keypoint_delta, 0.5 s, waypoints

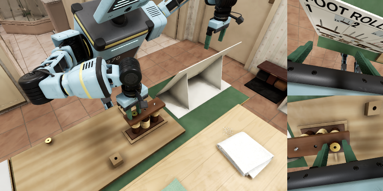R -50 544 447, 0 100 1, -75 1 -66, 36. L 350 451 832, 0 100 0, -77 0 -64, 110. Base. Camera 702, -2 71 71, 100 2 0

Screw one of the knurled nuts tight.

R500501500473499517527499483 L500499500 B500500500
